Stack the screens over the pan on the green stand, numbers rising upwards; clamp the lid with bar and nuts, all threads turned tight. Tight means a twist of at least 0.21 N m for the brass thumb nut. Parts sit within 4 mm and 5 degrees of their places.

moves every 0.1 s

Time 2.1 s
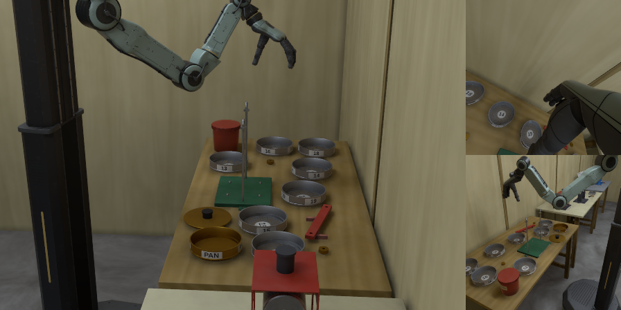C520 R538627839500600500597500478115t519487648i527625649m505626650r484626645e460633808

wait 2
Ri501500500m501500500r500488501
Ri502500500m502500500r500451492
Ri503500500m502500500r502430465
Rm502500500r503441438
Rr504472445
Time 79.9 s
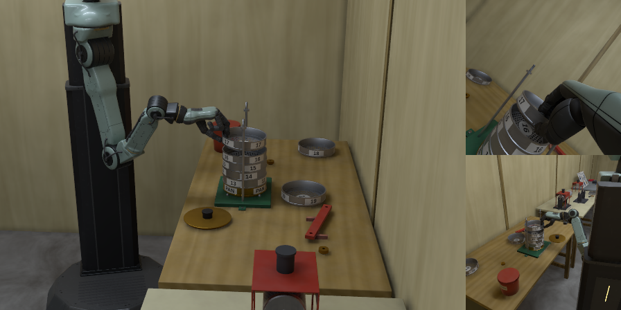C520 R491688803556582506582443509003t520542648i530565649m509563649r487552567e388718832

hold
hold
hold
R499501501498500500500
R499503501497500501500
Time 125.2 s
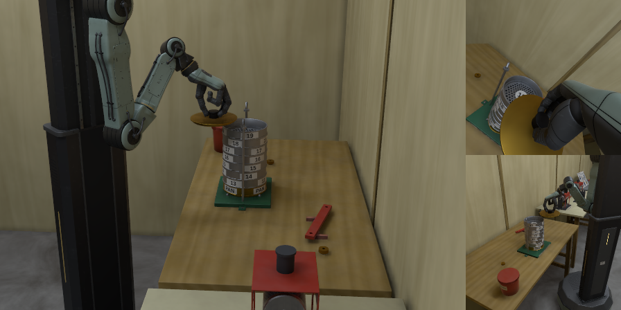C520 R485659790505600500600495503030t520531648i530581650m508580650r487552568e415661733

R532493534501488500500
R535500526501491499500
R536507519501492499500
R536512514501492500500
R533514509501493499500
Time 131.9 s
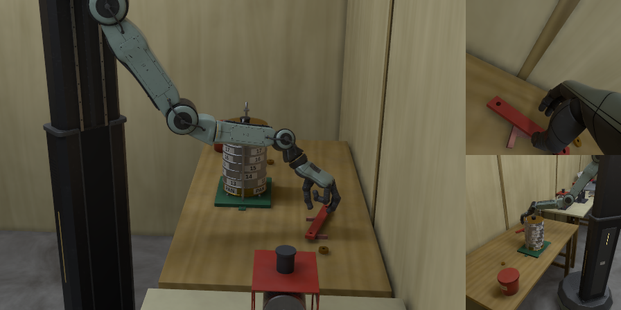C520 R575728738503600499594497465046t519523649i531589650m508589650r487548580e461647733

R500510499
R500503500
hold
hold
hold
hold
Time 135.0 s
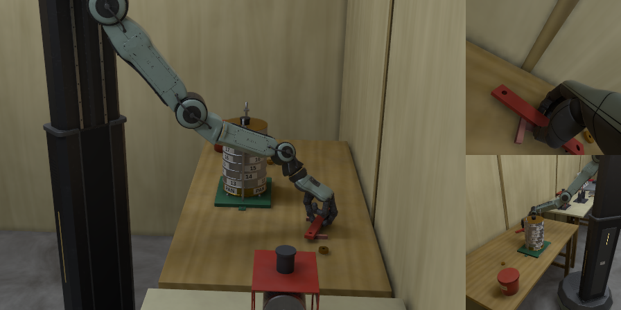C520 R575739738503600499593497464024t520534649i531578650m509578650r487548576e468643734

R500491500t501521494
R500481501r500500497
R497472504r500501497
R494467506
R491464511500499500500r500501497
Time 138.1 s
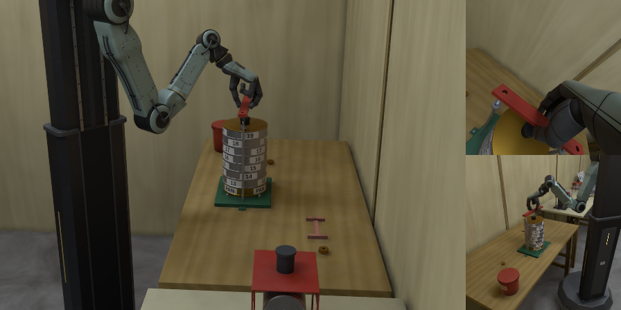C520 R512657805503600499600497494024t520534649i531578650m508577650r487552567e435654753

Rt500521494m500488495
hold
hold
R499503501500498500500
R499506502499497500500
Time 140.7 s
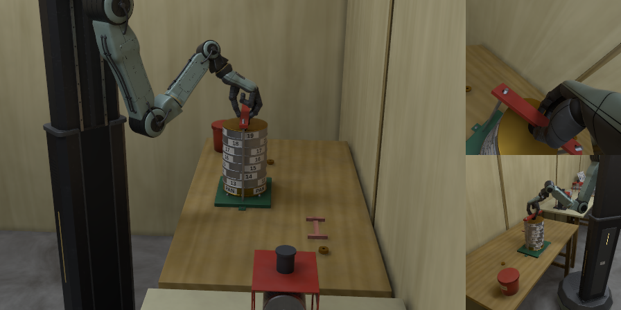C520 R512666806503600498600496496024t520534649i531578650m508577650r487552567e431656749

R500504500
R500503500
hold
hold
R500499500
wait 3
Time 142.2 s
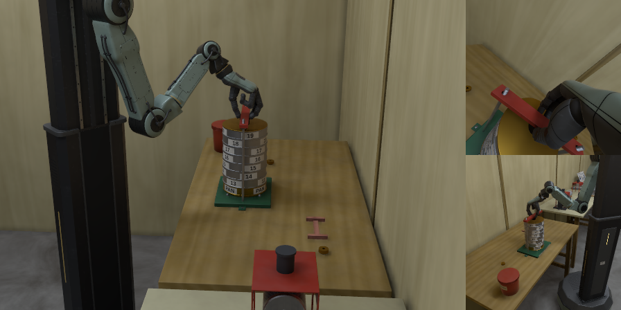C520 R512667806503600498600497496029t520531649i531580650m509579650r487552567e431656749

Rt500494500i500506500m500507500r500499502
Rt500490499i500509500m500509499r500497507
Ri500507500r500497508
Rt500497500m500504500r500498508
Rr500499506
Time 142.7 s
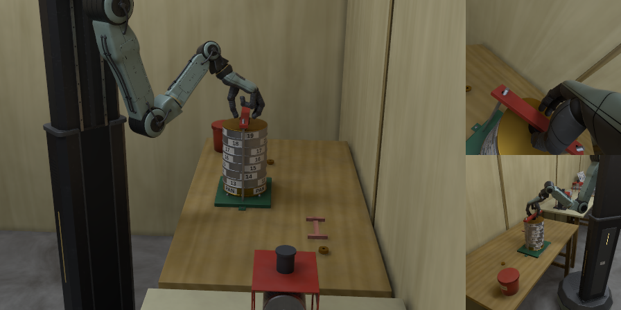C520 R512667806503600498600497497047t520522648i531589650m509589650r487549577e431656749

hold
R500495500
R499487499
R499480499
R500476500
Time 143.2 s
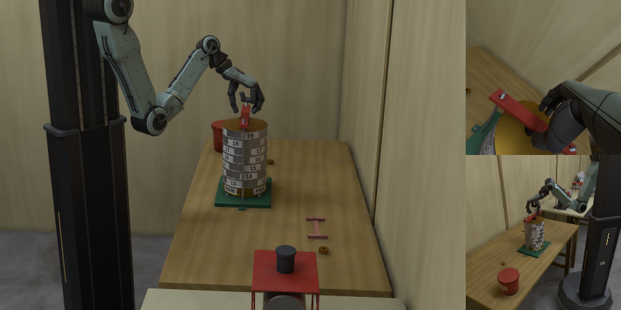C520 R512660806504600498600496496046t520523649i531589650m509589650r487548579e433655751

R500483501
R500494500
hold
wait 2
Rt499498500i499504501m499497499
Rt499488502i497515503m498481488
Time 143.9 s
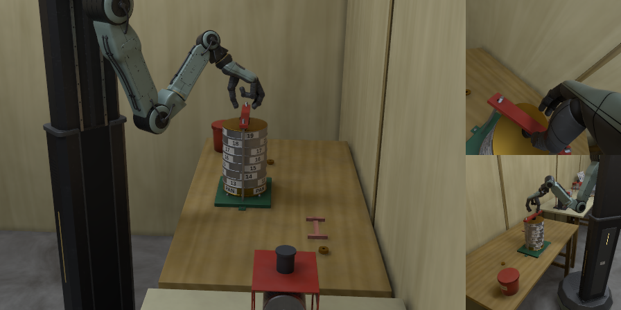C520 R512658806503600498600496496047t520523649i531589650m508588650r487548579e434654753

Rt500475501i493527501m498470469
Rt501473500i492529498m500469452
Rt501476497i493521496m500484456
Rm501494473
Ri497503499m501497492
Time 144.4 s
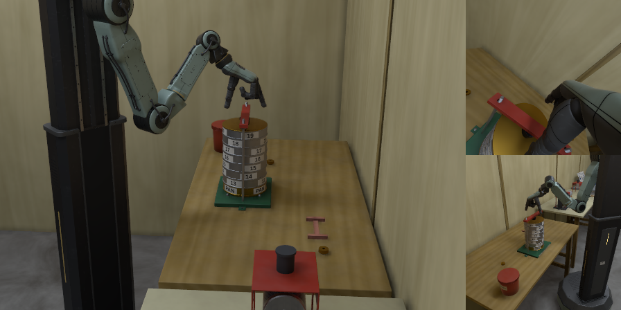C520 R512658806503600498600497496080t520489648i521625649m507553594r487548579e434654753

Rm501500496
Rt499504501i499499500
R502503492500499498500t500508501i500496501
R505508482500498495500t500511501i500492502
R503510475500497491500t500511500i500490501
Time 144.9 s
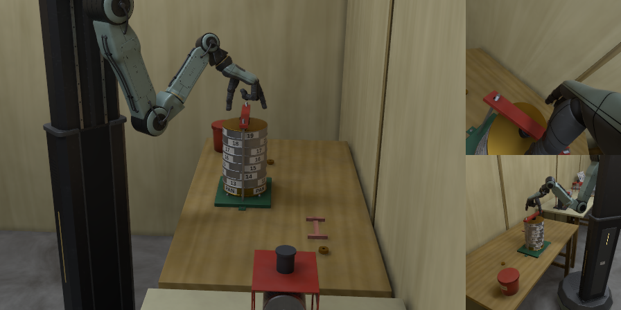C520 R513659802507600498600493498072t520495649i520621650m508553590r487548579e432656749

R499508471500496487500t500511500i500489501
R496507469500496484500t500511500i500490500
R494507468501495483500t500511500i500490500
R495510466501494484500t500511500i500490500
R498514463501494486500t500511500i500490500
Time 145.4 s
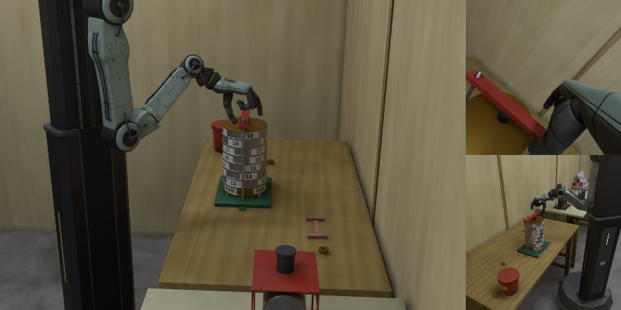C520 R513664785534594501594466507046t520512649i520603650m508553590r487548579e410661726

R503517462501494487500t500509500i500490500
R513521464501495490500t500509500i500489500
R523524468501495492500t499498500i500500499
R532526472501496494500t500506499i501493499m500500498r500500499
R538526474501497495500t500514498i501485498m500499496r500500497
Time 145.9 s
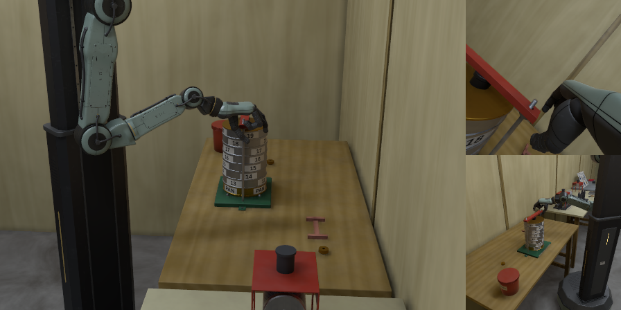C520 R522675767549587507585450516033t520520649i520593650m508553589r487548579e393660718

R541526475501498494500t500501500i500499500m500500501r500500501
R539525475501499494500t500498501i499502501
R531521475501500495500t500495501i499505501
R522516478
R511509487
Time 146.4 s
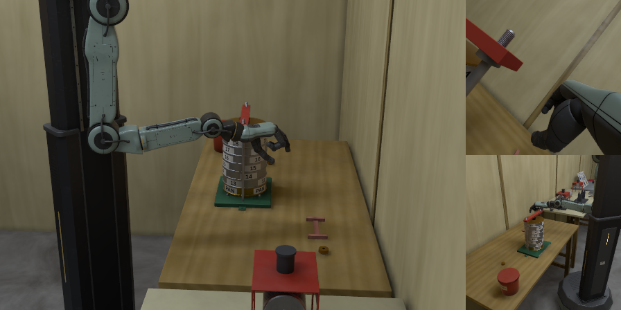C520 R541687753556582510581443516027t520524649i520588650m508553590r487548580e401661724

R503502496i500499500
hold
hold
hold
hold
R500503500
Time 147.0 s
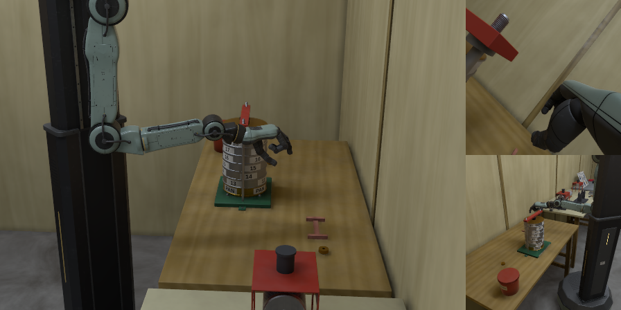C520 R542688752556582510581443516027t520524649i520588650m508553590r487548580e401661724

R500510500e500509500
R500518500e500518500
R500521500e500522500
R500518500500500499500e500521500
R500513500e500516500
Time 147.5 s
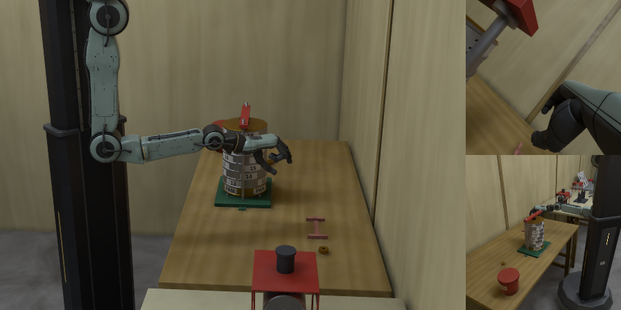C520 R542697752557582510580443516027t520524649i520588650m508553590r487548580e401670724

hold
hold
hold
hold
hold
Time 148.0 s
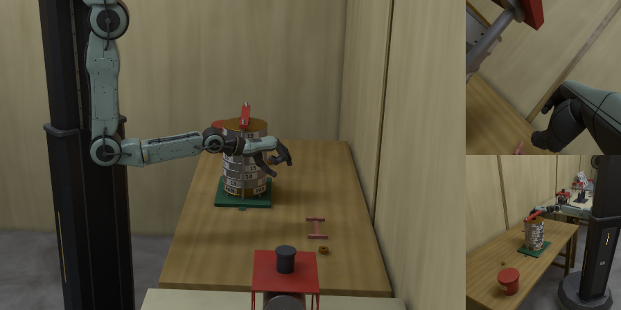C520 R542698752557582510580442516027t520524649i520588650m508553590r487548580e401671724

R506505488500501501500
R513510475500502502500
R519514466500504503500
R522517460499506505500
R524518457499507504500
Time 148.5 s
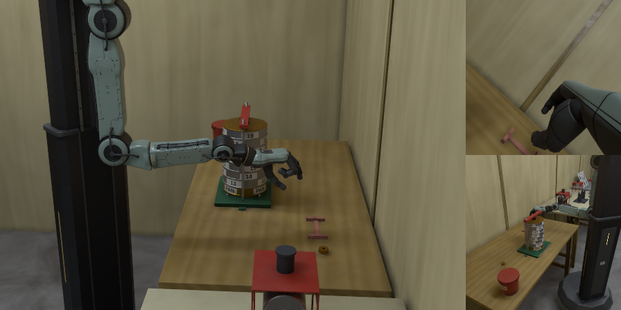C520 R551705736552585506584447511027t520524649i520588650m508553590r487548580e408672725

R523518457500507503500
R522518457500507504500
R523517456499507506500
R524518456499506509500
R523518458499505512500
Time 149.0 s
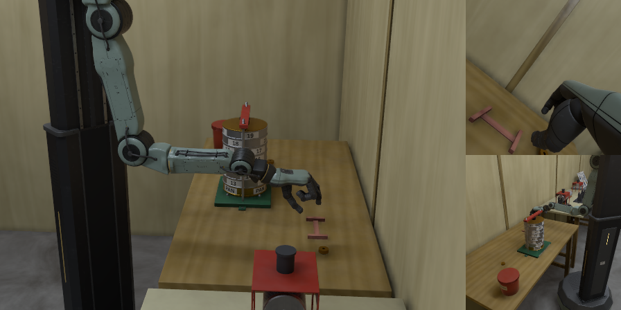C520 R563716712542591501591458501027t520524649i520588650m508553590r487548580e425670723

R521517462500504515500
R519514466500504517500
R517511472500503517500
R514511476500502517500
R511515480500502516500
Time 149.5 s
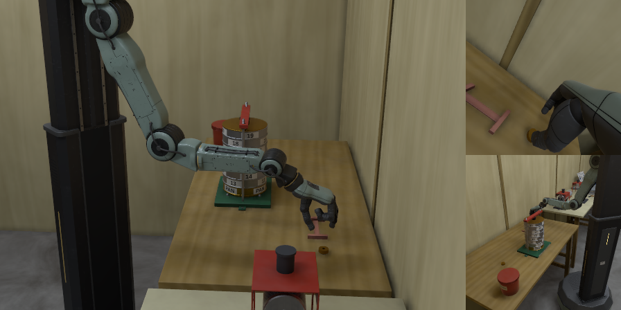C520 R572724695512599500599488496027t520524649i520588650m508553590r487548580e450663715

R510519483500502514500
R506519490500501509500
R502516496500501504500
R500510499
R500502500
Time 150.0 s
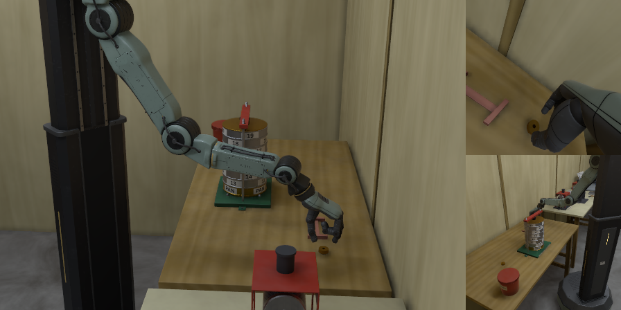C520 R573732691500600501600500494027t520524649i520588650m508553590r487548580e462656711

hold
hold
hold
R500508500
R500515500
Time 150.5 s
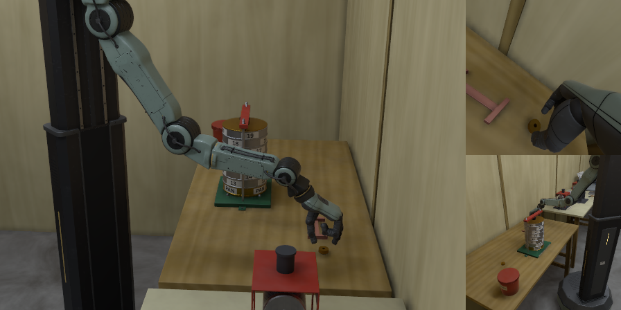C520 R573735691500600500600500494027t520524649i520588650m508553590r487548580e462656711

R500517500
R500515500
R500512500
R500508500
R499504500499500500500
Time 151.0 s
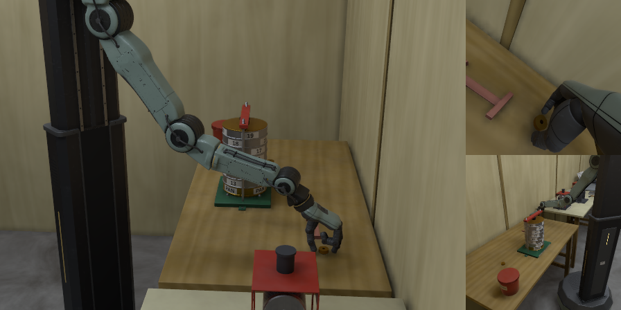C520 R573741691500600500600500494027t520524649i520588650m508553590r487548580e465654710

hold
hold
hold
Rt500502500i500497500
Rt500506500i500494500
hold
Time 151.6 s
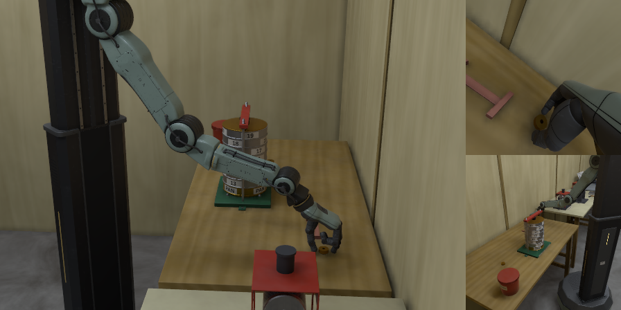C520 R573741691500600500600500494022t520528649i520586650m508553590r487548580e465654710

Rt500505500i501493500
Rt500504500i501493500
Rt500504500i501493500
Rt500505500i501493500
Rt499500499i500497499
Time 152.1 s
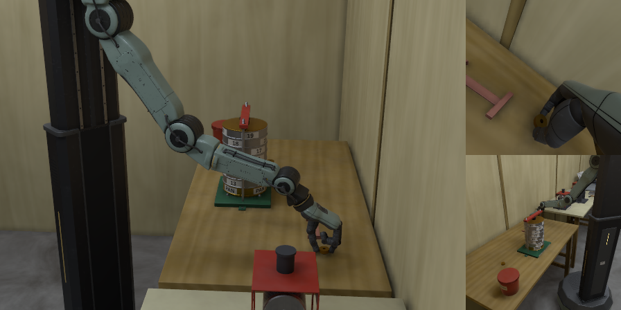C520 R573741691500600499600500494014t520533649i520580651m508553590r487548580e465654710

Rt500505499i501493498m500500499r500500499
Rt501510498i502489497m500499496r500500496
R500499500t501514497i502486497
R499491501m500500496r500500496
R499481503500499500500t502514496i502486496m500500496r500500497
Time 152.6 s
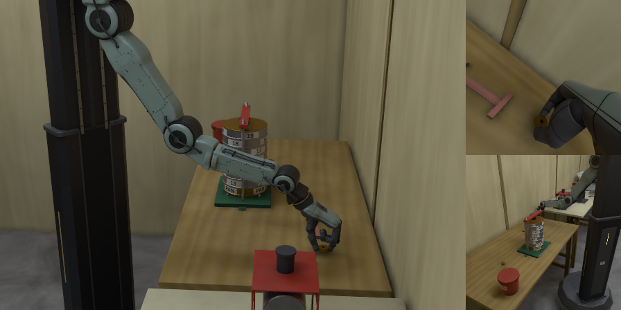C520 R573739692500600500600500494012t519533649i521577651m508552585r487548575e464655710

R498470508500498500500m500500496r500500497
R495463515500497500500t502513497m500500496r500500497
R490462525500495500500m500500496r500501497
R487465535500493501500
R485469540501492501500m500500496r500501497
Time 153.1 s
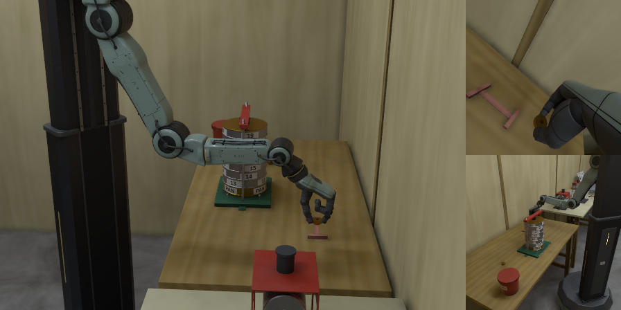C520 R568720704500600499600500503012t519533649i521577650m508552579r487549571e454661716

R484472543501492501500
R483473544501492501500i501488497m500501497r500501497
R483472543501491500500
R483472543501491500500
R484472543500492501500t503514496r499501499
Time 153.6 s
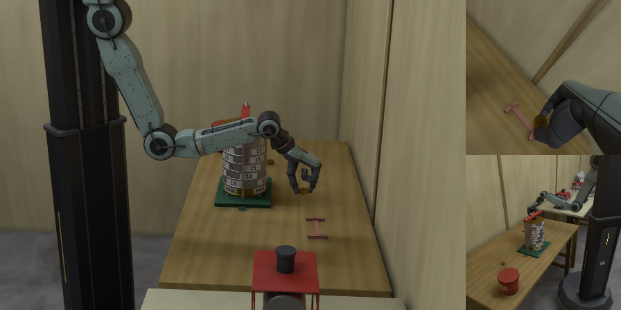C520 R558704728501600499598500518013t519533649i520577650m509553576r487550568e446665723

R484472543500492501500
R483472543501491501500
R483472543501491501500
R483472543501492501500
R483472544501492501500
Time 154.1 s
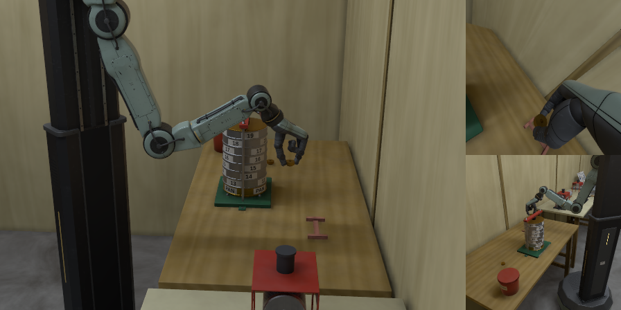C520 R548689751500600499594500533012t520534648i520578650m509553576r486551567e443666728

R483473544501491500500
R483473544501491500500
R483474544500492501500
R484474545500492501500
R484475546501491501500
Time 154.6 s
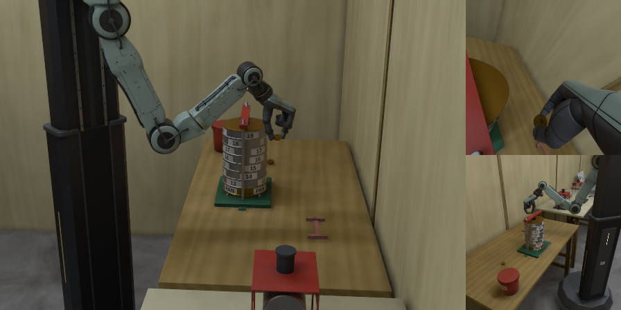C520 R539675776500600499588500548012t521534648i520578650m509553576r486551567e445665736

R483476546501492501500
R483476545501492500500
R482477545501492500500t501513497i502486496m500501500
R481479546500492501500
R481480546500492501500
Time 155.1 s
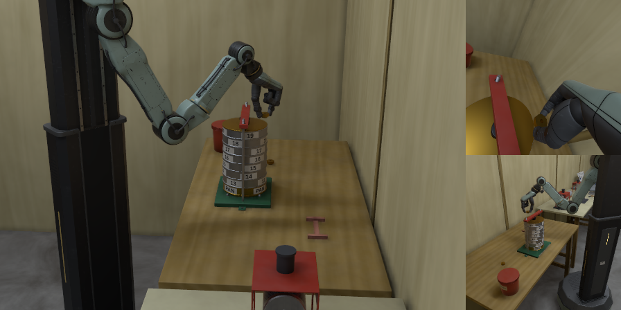C520 R529662801500600499580501561013t520534648i520577650m509554576r486551567e450661747

R481481545501493500500
R479482545501493500500
R478484545501493500500
R479488543501494500500
R480493538500494501500
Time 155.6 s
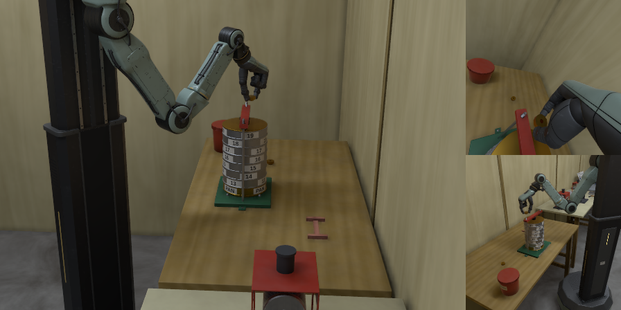C520 R517654826500600500571500570013t520534648i520577650m509554576r486551567e452656760

R486500527500495501500
R492506516
R496506506501499500500
R498502501
hold
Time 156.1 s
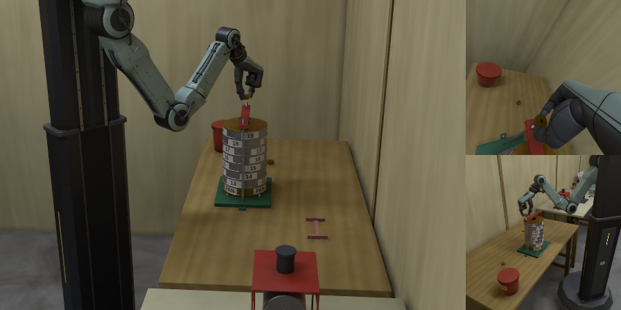C520 R514656832499600500569501573013t520534648i520577650m509554576r486551567e450656763

R500500500
hold
hold
R501503499
R501505499
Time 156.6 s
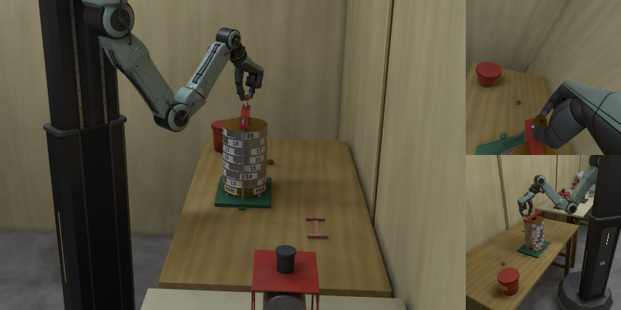C520 R514657832499600500569501573013t520534648i520577650m509554576r486551567e450656763

R501505499
R500504500
R500503500
R501503500
hold
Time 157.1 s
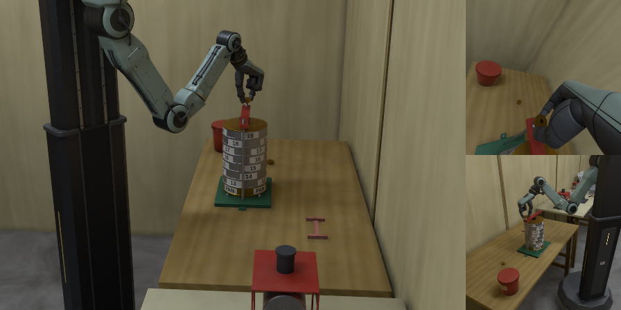C520 R514659832499600500569501573013t520533649i520577650m509554576r486551567e449656762

R499501501
hold
R499501499
hold
R500501498
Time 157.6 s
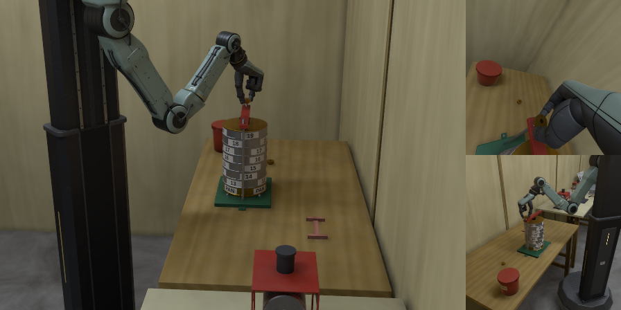C520 R514660832499600500569501573013t520533649i520577650m509554576r486551567e449657762

R500503499
R500505500
R500505500
R500503500
hold
hold
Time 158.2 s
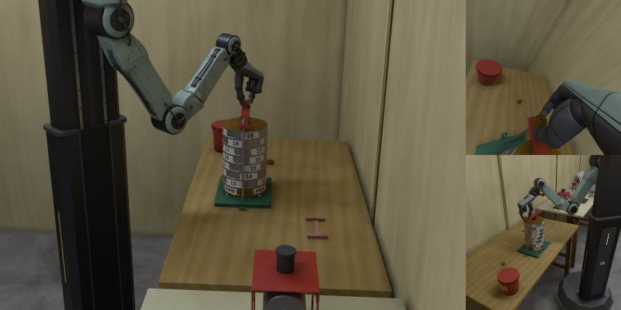C520 R514661832499600500569500573013t520533649i520577650m509554576r486551567e448657761

Rt501507499i501493499
Rt499500500i500499500
Rt500499500i500501500
hold
Rt500499500i500501500
Rt500499500
Rt500495500i499505500m500500501r500500501
Rt500495500i499507499m500499506r500498506
R500500500t499497500i499505499m500500507r501497508
Ri500501500m499500507r501497508
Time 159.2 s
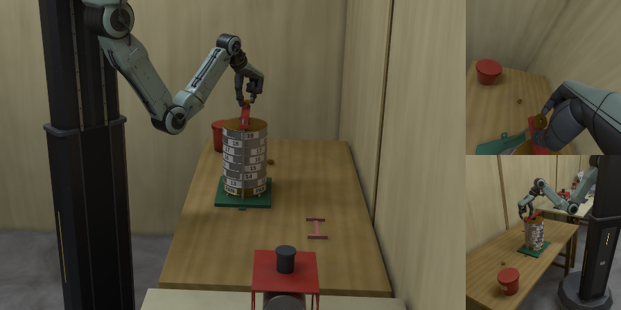C520 R514662832499600500569501573023t520527649i520585650m509554581r486549572e448657761

R498500498m499500507r501499506
R494499495500500499500t500501500i500499500m500498505r500500504
R495499490m500499504r500501503
R500499485
R501500482m500500502r500500501
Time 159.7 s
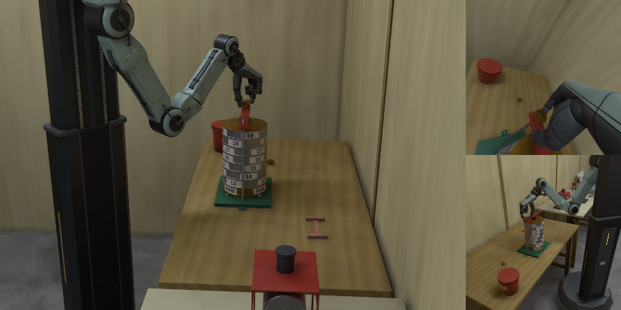C520 R513662828500600500569500573024t520528649i519590650m508552588r487549579e446659758

R498500482i501493499
R493500486i501492499
R487500489i501491499
R484500496
R484500505i501494500
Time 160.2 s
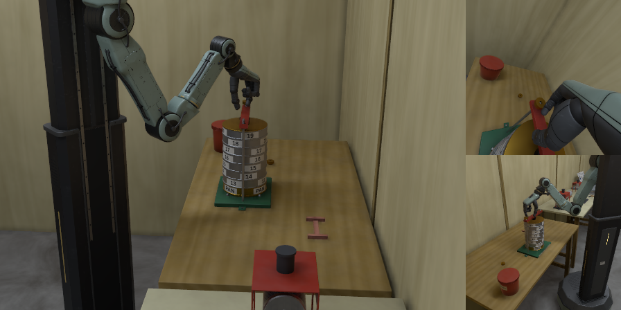C520 R509662821501600500569500572020t520528649i520582649m508552590r487548580e443662754

R484500511i500498500
R486501515i500502501
R492501517i499504501
R501501517i499506501
R509500513i499506500
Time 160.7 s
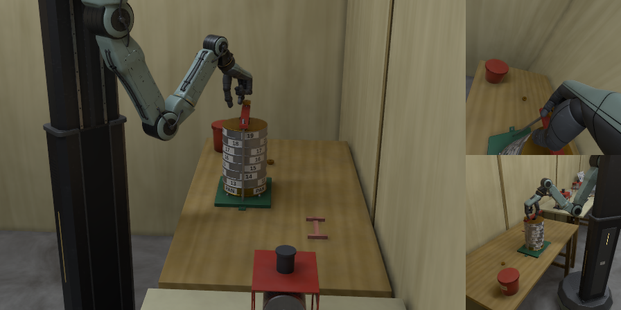C520 R504662829500600500569500573018t520528649i520579650m508552590r487548580e441661757

R514500508i499507500
R517500502i498508501
R519500495i498510501
R520500487i496512502
R518501480i497504500
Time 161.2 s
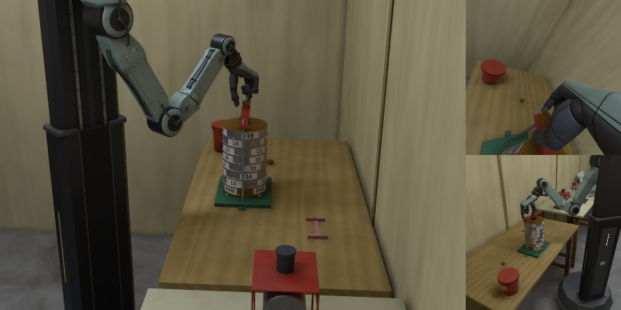C520 R511662830500600500568500573025t520528649i520592651m508552590r487548580e446659759

R510501480i498497500
R499500484i499495499
R491499490i501494499
R488500492
R486500496i501495500
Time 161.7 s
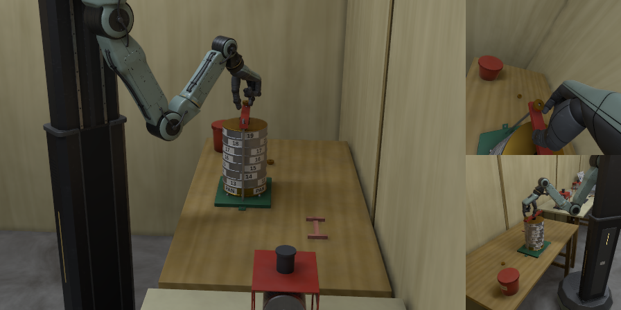C520 R511662822501600500569500572024t520528649i519589650m508552590r487548580e444661754

R484500503i501494500
R482500511i501494500
R482501518
R490502520i500502500
R502502517i499504500
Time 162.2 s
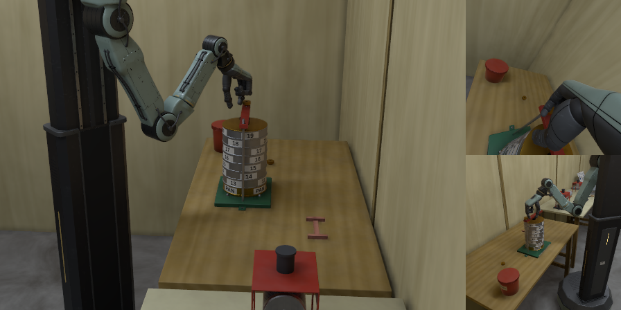C520 R503662827501600500569500573019t520528649i520581650m508552590r487548580e441662756

R511500512
R514499507i499504501
R515499501i499506501
R518500494i498508501
R520500487i497509501
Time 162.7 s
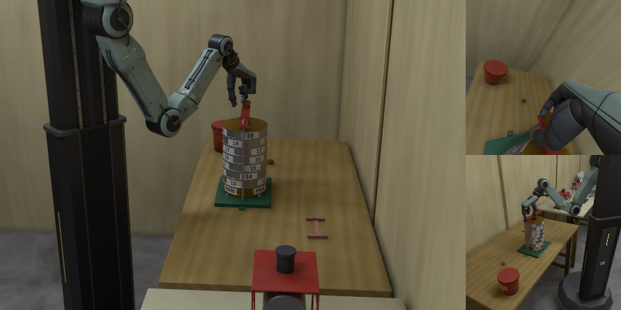C520 R507662832500600500567500574020t520528649i522583650m508552590r487548580e444659759

R521500480i497506501
R512501479i497496500
R500500482i499494500
R490499489i500495499
R487500493
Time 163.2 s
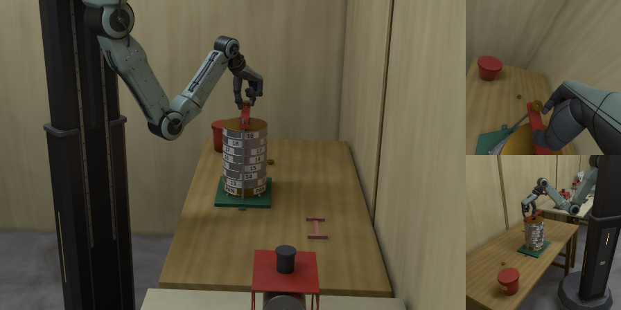C520 R512662822500600500569500573023t520528649i519588651m508552590r487548580e445661755

R486501497i501497499
R485500504i500497500
R483500511
R483501517
R491502519i499504500
